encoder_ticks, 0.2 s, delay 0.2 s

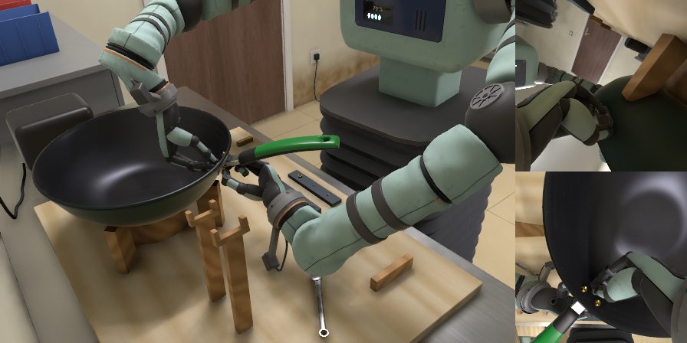R joints 74 38 -61 74 134 -103 132, 498 -48 1005, -51 72 -46, 30 -36 -88, 0, tips 11 38 103, 18 43 105, 4 44 105. L joints 73 33 -108 71 -106 -83 133, 485 -35 998, 54 -77 35, 83 55 -7, 0, tips 14 -29 91, 15 -46 93, 5 -36 62. Torso joints 301. Base. Camera 831 484 1397, -52 -65 -56, -75 66 -7
2888,2484,1356,2885,3569,878,3550,0,11,38,103,18,43,105,4,44,105,2881,2424,821,2859,842,1098,3562,0,14,-29,91,15,-46,93,5,-36,62,301,0,0,2048

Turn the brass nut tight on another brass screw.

2886,2481,1354,2887,3566,881,3552,0,13,41,102,17,41,104,4,43,105,2944,2492,778,3036,876,1388,2946,0,15,-33,89,16,-43,89,5,-37,59,301,0,0,2048
